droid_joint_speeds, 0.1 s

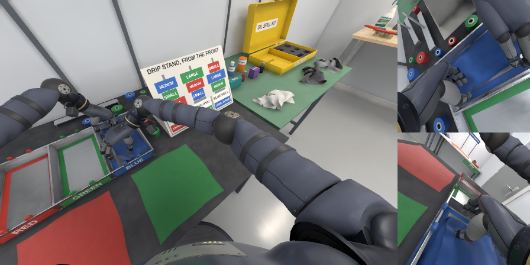R joints 74 -13 -83 49 123 -63 -74, 450 258 36, -15 27 -95, -49 82 31, 42, tips 15 16 125, 21 73 125, 4 74 126, -13 73 122, -27 76 109. L joints 78 53 -78 73 95 -75 -42, 586 349 36, -16 27 -95, -48 82 31, 24, tips 15 -27 125, 21 -66 125, 4 -67 125, -13 -67 122, -28 -69 109. Torso joints 641. Base. Head -8 50. Camera 127 -10 508, 64 -9 -77, -14 -99 0

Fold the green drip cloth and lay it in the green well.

[0.14, 0.05, 0.09, 0.12, -0.01, -0.07, 0.17, 0.59, -0.001, 0.013, 0.000, 0.000, 0.000, 0.000, 0.000, 0.000, 0.000, 0.000, 0.000, 0.000, 0.000, 0.000, 0.000, 0.15, -0.02, 0.07, -0.01, 0.02, -0.21, 0.05, 0.75, 0.000, 0.000, 0.000, 0.000, 0.000, 0.000, 0.000, 0.000, 0.000, 0.000, 0.000, 0.000, 0.000, 0.000, 0.000, 0.000, 0.000, 0.000, 0.00, 0.00, 0.00]
